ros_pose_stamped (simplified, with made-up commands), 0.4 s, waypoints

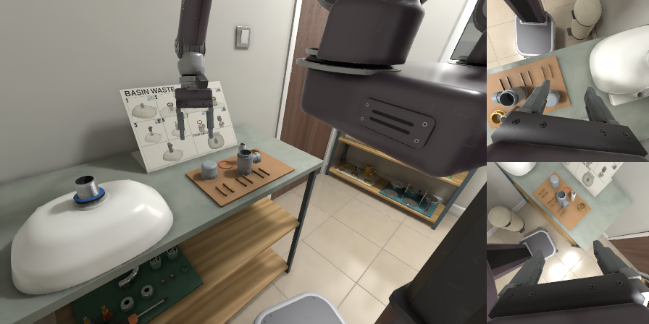R 318 -139 418, 26 35 -90, 94 -31 15, 94. L 396 324 204, -29 3 -96, 15 99 -1, 67. Camera -181 443 458, 78 -37 -50, -39 -92 6
right_pose: {position: {x: 0.3184, y: -0.1389, z: 0.4184}, orientation: {x: -0.779, y: -0.586, z: -0.213, w: 0.063}}
right_gripper: {position: 0.0940}
left_pose: {position: {x: 0.3958, y: 0.3238, z: 0.2040}, orientation: {x: -0.074, y: -0.987, z: -0.005, w: 0.146}}
left_gripper: {position: 0.0673}

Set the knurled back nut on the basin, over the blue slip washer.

right_pose: {position: {x: 0.3185, y: -0.1389, z: 0.4185}, orientation: {x: -0.780, y: -0.585, z: -0.214, w: 0.062}}
left_pose: {position: {x: 0.4252, y: 0.2525, z: 0.1922}, orientation: {x: 0.144, y: -0.983, z: 0.024, w: 0.108}}
